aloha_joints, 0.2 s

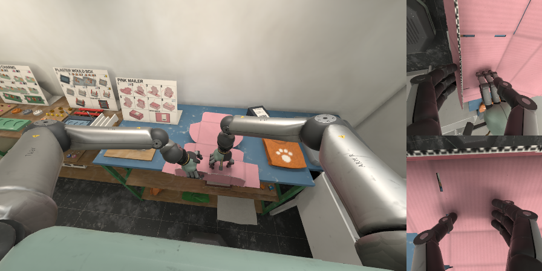R joints 81 13 -109 80 -67 -6 69, 524 -48 840, 0 1 -100, 3 100 1, 65, tips 0 -42 145, 23 41 147, 0 41 147, -23 41 147. L joints 73 44 -101 118 -46 -26 -36, 468 65 900, 27 -38 -88, 95 -4 30, 72, tips 0 46 145, 23 -39 146, 0 -44 146, -23 -44 146. Torso joints 814. Base. Head 6 49. Camera 130 9 1537, 65 7 -76, 10 -99 0
[1.281, 0.769, -1.754, 2.059, -0.802, -0.462, -0.622, 0.57, 0.000, 0.046, 0.145, 0.023, -0.039, 0.146, 0.000, -0.044, 0.146, -0.023, -0.044, 0.146, 1.406, 0.231, -1.905, 1.397, -1.165, -0.097, 1.205, 0.52, 0.000, -0.042, 0.145, 0.023, 0.041, 0.147, 0.000, 0.041, 0.147, -0.023, 0.041, 0.147, 0.814, 0.000, 0.000, 0.000, 0.104, 0.854]

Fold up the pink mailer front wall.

[1.266, 0.817, -1.762, 2.169, -0.768, -0.568, -0.636, 0.57, 0.000, 0.046, 0.145, 0.023, -0.035, 0.146, 0.000, -0.044, 0.146, -0.023, -0.044, 0.146, 1.394, 0.227, -1.916, 1.384, -1.153, -0.099, 1.188, 0.53, 0.000, -0.042, 0.145, 0.023, 0.044, 0.148, 0.000, 0.041, 0.147, -0.023, 0.041, 0.147, 0.813, 0.000, 0.000, 0.001, 0.107, 0.854]
